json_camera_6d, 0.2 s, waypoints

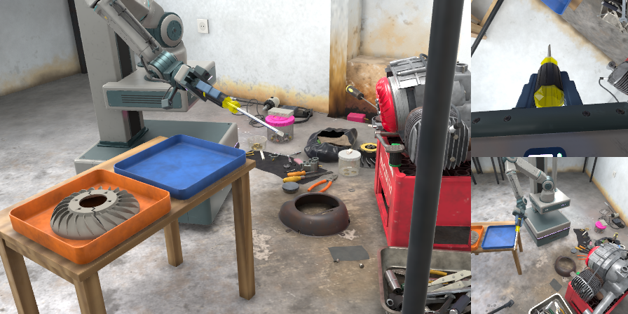R -40 -153 1283, 73 45 -52, 43 30 85, 31. Base. Camera 952, -6 -91 -42
{"arm": {"position": [-0.040, -0.153, 1.283], "rotation": [-0.540, 0.841, -0.028, 0.427, 0.303, 0.852], "gripper": 0.031}, "base": [0.000, 0.000, 0.000]}

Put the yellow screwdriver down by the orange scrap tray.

{"arm": {"position": [-0.096, -0.142, 1.254], "rotation": [-0.501, 0.812, 0.298, 0.723, 0.203, 0.661], "gripper": 0.021}, "base": [0.000, 0.000, 0.000]}
